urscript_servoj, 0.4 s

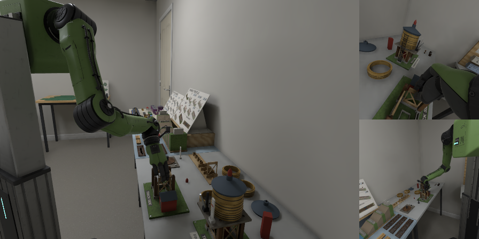R joints -26 34 101 -101 147, 189 -458 98, 8 -16 -98, -71 -70 6, 0, tips 15 39 124, 24 54 125, 7 54 125, -10 38 59. Torso joints 910. Base. Camera -397 -837 524, 85 46 -26, 48 -87 3
servoj([-0.4558, 0.5847, 1.7701, -1.7643, 2.5621])
rq_move(255)
set_thumb([0.015, 0.039, 0.124])
set_index([0.024, 0.054, 0.125])
set_middle([0.007, 0.054, 0.125])
set_ring([-0.010, 0.038, 0.059])
set_torso([0.910])
set_base([0.000, 0.000, 0.0000])

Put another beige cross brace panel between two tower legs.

servoj([-0.4516, 0.5833, 1.7627, -1.7593, 2.5602])
set_thumb([0.016, 0.048, 0.121])
set_index([0.023, 0.048, 0.123])
set_middle([0.006, 0.049, 0.123])
set_base([0.000, 0.000, 0.0004])
